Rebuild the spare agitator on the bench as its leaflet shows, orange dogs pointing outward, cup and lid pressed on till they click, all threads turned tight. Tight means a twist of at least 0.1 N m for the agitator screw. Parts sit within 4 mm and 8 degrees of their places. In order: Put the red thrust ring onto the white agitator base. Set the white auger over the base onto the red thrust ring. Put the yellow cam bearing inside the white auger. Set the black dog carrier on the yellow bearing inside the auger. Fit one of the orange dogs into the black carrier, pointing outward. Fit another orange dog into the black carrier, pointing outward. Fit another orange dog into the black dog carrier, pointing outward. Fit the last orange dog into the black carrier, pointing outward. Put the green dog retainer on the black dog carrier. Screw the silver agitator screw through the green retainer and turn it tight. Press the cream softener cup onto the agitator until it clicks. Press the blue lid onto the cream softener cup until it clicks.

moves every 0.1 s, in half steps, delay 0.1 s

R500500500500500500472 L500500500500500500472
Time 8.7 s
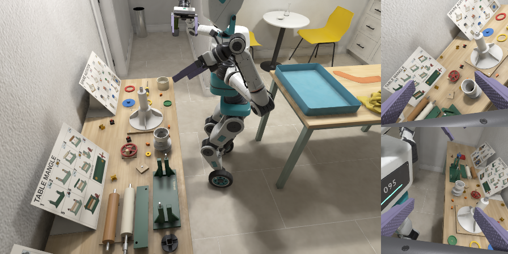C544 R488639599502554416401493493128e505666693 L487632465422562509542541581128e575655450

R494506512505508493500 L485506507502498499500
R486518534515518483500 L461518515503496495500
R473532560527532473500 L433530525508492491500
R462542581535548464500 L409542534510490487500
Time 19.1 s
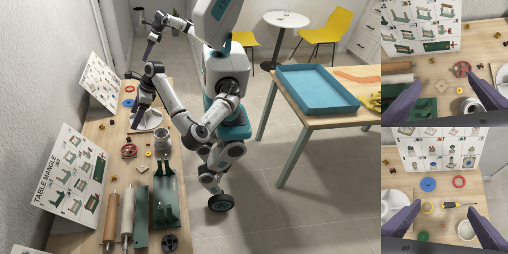C544 R427672593457590504510500600100e492646646 L433672442457590492482500598100e501649395

hold
hold
R486520508501502502500
R470542516500502503500
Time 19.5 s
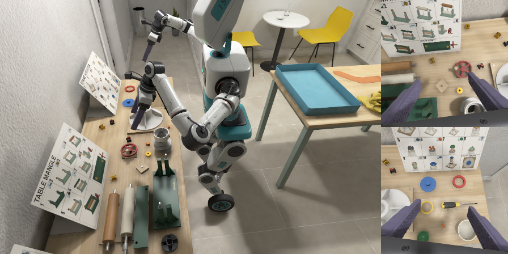C544 R426672593456590504510500600100e492646646 L433672442457590492482500598100e501649395

R454564526501504504500
R444578532501506507500
R438586534501504507500
R436588535501504507500
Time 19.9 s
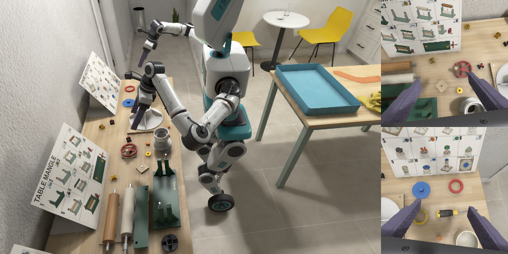C544 R415687599454588506513500599100e493652648 L433672442457590492482500598100e501649395

R436588535502506509500
R436588535502506509500
R436588533502504509500
R436588533502504509500
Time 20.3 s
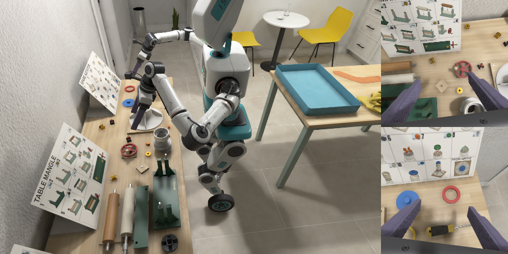C544 R401707607450586509517499599100e494659647 L433672442457590492482500598100e501649395

R438590534501506507500e487528487
R439590533499506508500e481526482
R444588529499504508500
R453582524501504507500
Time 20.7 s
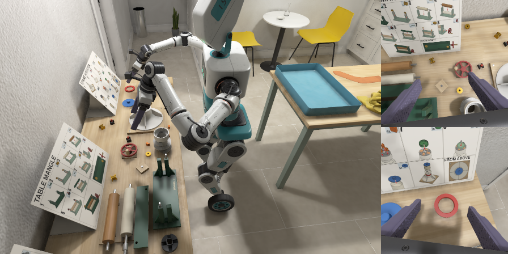C544 R388727614446583511521500598100e490665644 L433672442457590492482500598100e501649395

R468564518
R482542509501502504500
R492518503
R499504498
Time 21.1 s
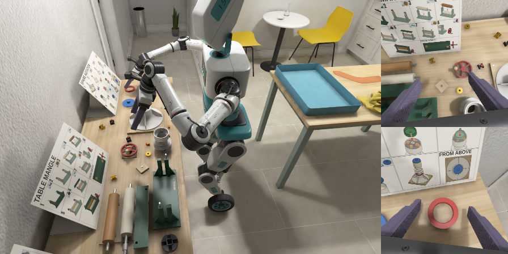C544 R382740618444582513523500597100e487671640 L433672442457590492482500598100e501649395

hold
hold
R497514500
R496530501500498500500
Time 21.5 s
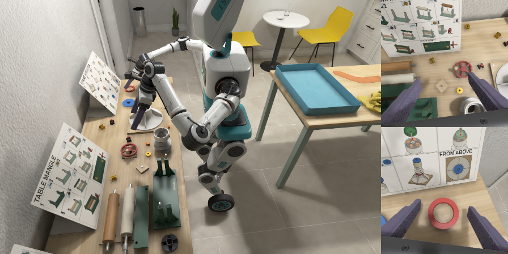C544 R382740617443581513523500597100e487672640 L433672442457590492482500598100e501649395

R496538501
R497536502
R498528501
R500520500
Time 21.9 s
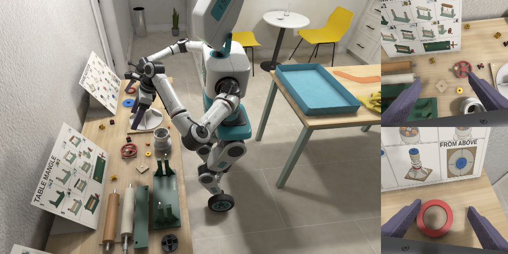C544 R381748618443581513522500598100e486674638 L433672442457590492482500598100e501649395

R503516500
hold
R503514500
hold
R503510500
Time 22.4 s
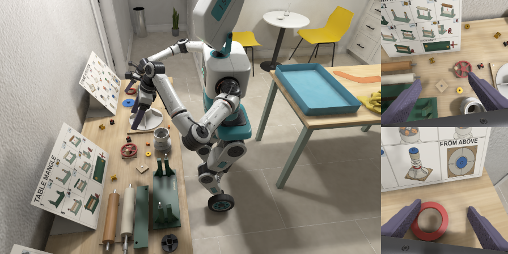C544 R381748617442581512522502598100e487675638 L433672442456590492482500598100e501649395

R503492500
R503472500
R498458501
R500462500
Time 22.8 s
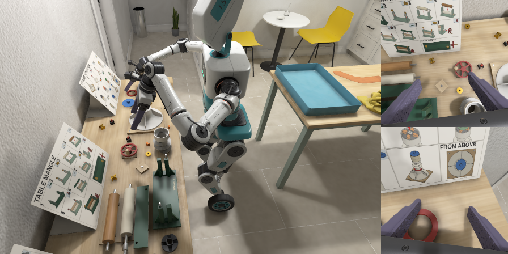C544 R381744617443581512522501598100e487674639 L433672442457590492482500598100e501649395

R501478502
hold
hold
hold
R508502484500498500500
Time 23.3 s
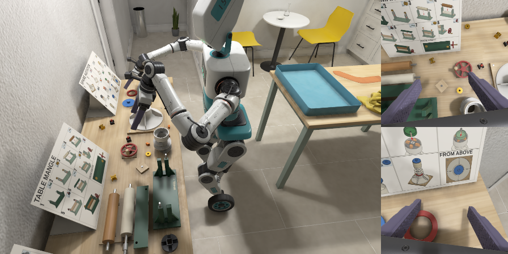C544 R381740618443581513522500598100e487672640 L433672442457590492482500598100e501649395

R517502466499496498500
R524500453500492497500
R526498446500490497500e498492501
R522500457
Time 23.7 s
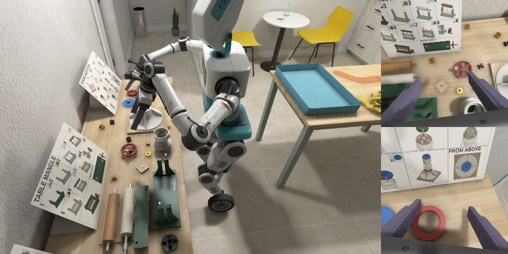C544 R385740609444582510517500598100e487672640 L433672442457590492482500598100e501649395

R513500472500496500500
R508502484
hold
hold
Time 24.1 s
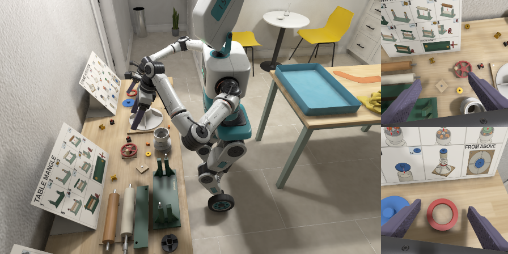C544 R388740604443582509515500599100e487672640 L433672442457590492482500598100e501649395

hold
R500524500
R500544500497500500500
R499546498
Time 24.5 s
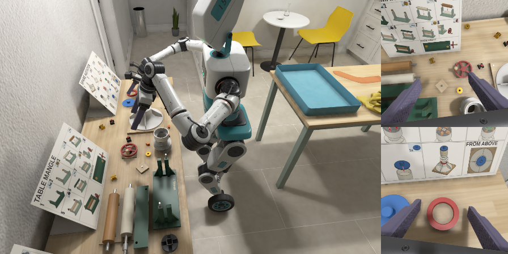C544 R388745604444582508515500599100e487674639 L433672442457590492482500598100e501649395

R498532501
R500518500
hold
hold
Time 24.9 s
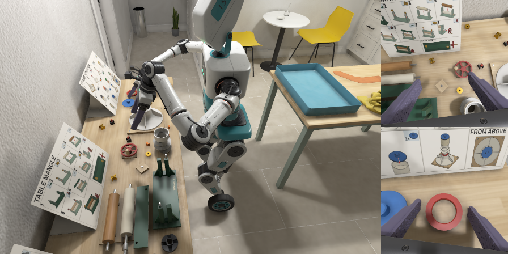C544 R388750604444582508515501599100e487676638 L433672442457590492482500598100e501649395

hold
R500500500500500500460
R500500500500500500460
R500500500500500500460
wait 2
R500500500500500500460
R500500500500500500490
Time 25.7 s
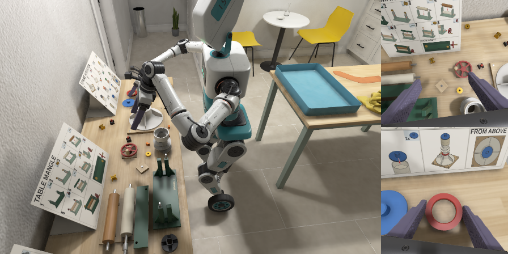C544 R388750604444582508515501599076e487676638 L433672442457590492482500598100e501649395

R500500500500500500490
R500500500500500500490
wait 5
R504474492500498500500
R509446483500494500500
R519420462502490499500
R528406445500486497500
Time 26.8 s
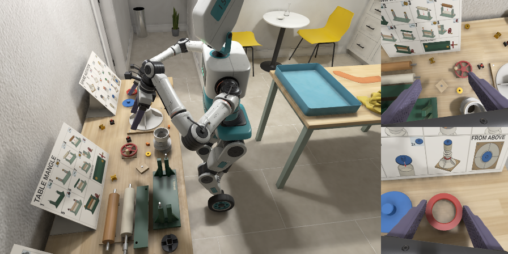C544 R389744602443582507513501599076e487674640 L433672442457590492482500598100e501649395

R533404433500484497500
R535406429500482497500e490466500
R537408425499482496500e482462494
R537410422499482496500
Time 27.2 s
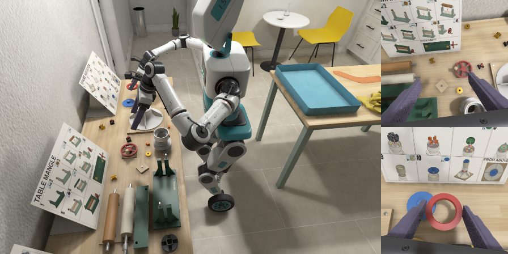C544 R395723588444583500501500600076e486667641 L433672442457590492482500598100e501649395

R537412422499480498500
R536412420500480500500
R539414421500480500500
R539414418499480498500
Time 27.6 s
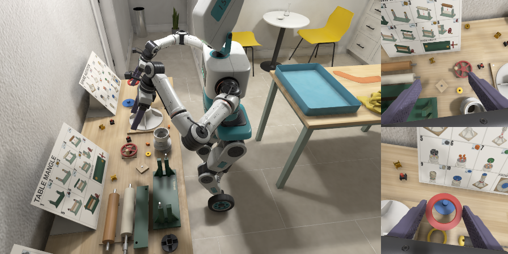C544 R405701569446583491484500599076e480658636 L433672442457590492482500598100e501649395

R539416418499480498500
R540420415498480501500
R543428410498480501500
R547442404498480501500e465462446
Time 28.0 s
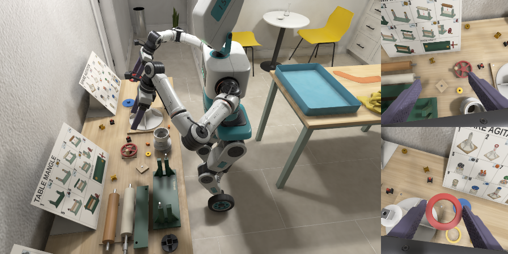C544 R413684552447583483471501596076e474652630 L433672442457590492482500598100e501649395

R547468401500480503500e468472446
R546494407500482503500e471488447
R530516438498488501500e482504468
R512528473
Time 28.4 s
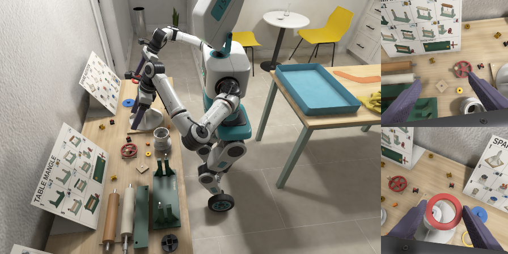C544 R423677531449582476458500591076e467647618 L433672442457590492482500598100e501649395

R503522495
hold
R500500500
hold
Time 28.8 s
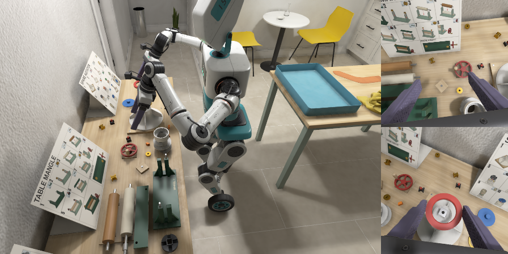C544 R425681528449582474456501590076e466648616 L433672442457590492482500598100e501649395

R498504501
R498518501
R499532498
R500536497
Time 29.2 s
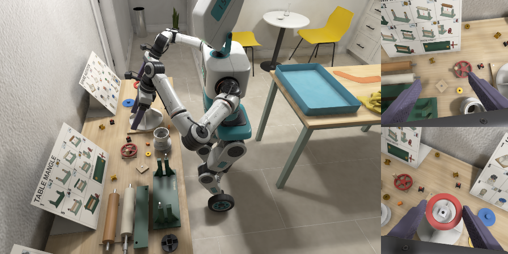C544 R425682528449582474456501590076e466649617 L433672442457590492482500598100e501649395

R500536500
R500534500
R500530500
R501536502
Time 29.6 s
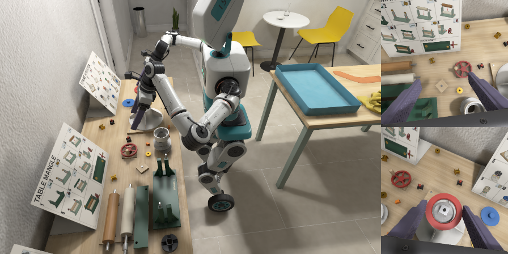C544 R425690528449582474456501590076e466654617 L433672442457590492482500598100e501649395

R500546500
R500556500
R500566500
R500572500
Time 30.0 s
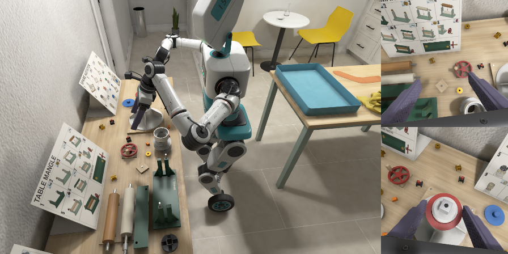C544 R425702528449582474456501590076e467661619 L433672442457590492482500598100e501649395

R500572500
R500564500
R500556500e507522505
R500540500
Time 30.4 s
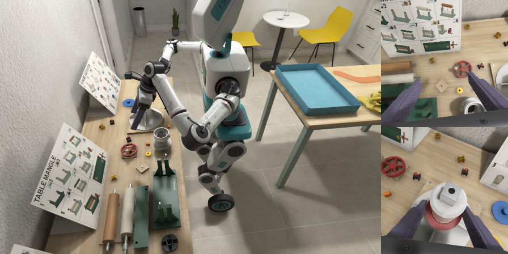C544 R425716528449582474456501590076e469667619 L433672442457590492482500598100e501649395

R500524500
R502512499
hold
hold
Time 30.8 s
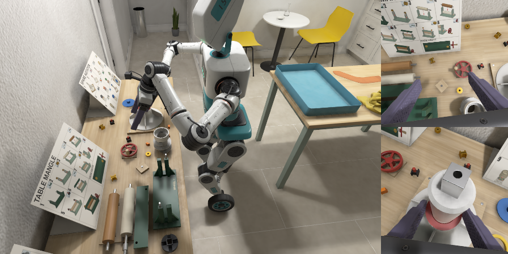C544 R425722528449582474456501590076e469670619 L433672442457590492482500598100e501649395

R500500500500500500516
hold
hold
hold
hold
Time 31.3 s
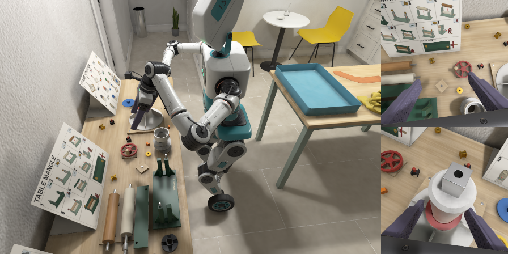C544 R425722527449582474456501590092e469670619 L433672442457590492482500598100e501649395

hold
R500496500
R500472500
R500444500
R500424500
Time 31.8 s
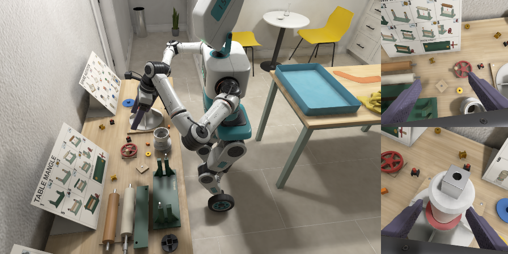C544 R425718527449582474456501590092e469667619 L433672442457590492482500598100e501649395

R500414500
R500410500
R500410500e493448498
R500410500
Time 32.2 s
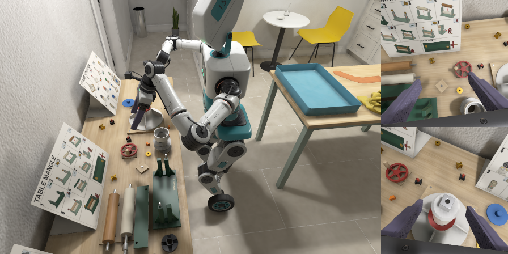C544 R425699528449582474456501590092e467657618 L433672442457590492482500598100e501648395

R500412500500500500500
R500428500
R500448500
R500472500
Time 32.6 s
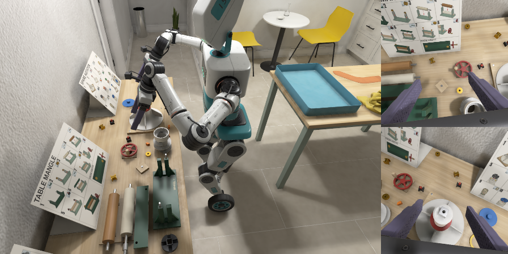C544 R425681528449582474456501590092e466648616 L433672442457590492482500598100e502648395

hold
hold
hold
hold
R513502474502496499518
